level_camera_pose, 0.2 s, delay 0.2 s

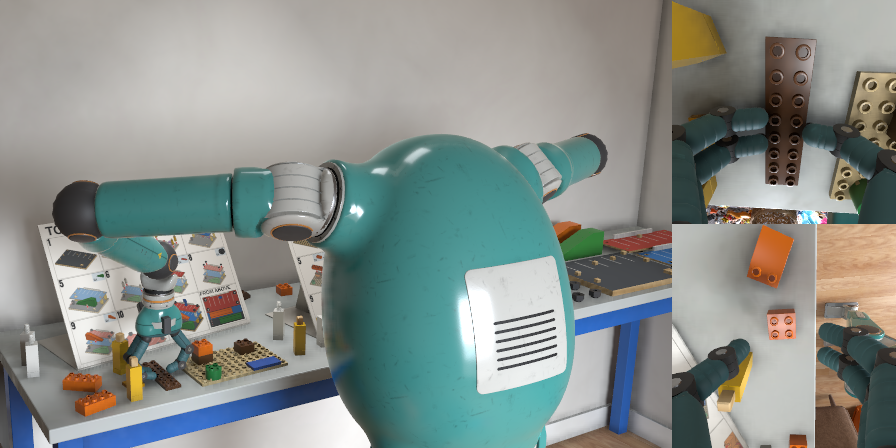R 254 641 1826, 0 100 0, 50 0 -87, 58, tips 0 -38 146, 12 37 146, -12 37 147. L -323 710 1551, -1 100 1, 83 0 56, 25, tips 0 23 129, 12 -20 130, -12 -20 131. Base. Camera 714, 1 25 97, 100 -3 0
R563660706500600500550500413058t500500500i500500500m500500500 L419678638499600501583500556025t500500500i500500500m500500500 B500500500

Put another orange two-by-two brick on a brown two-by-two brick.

R563670707501600500551499414041t500509500i500492500m500491500 L419678638499600501583500556010t500496499i500502499m500503499
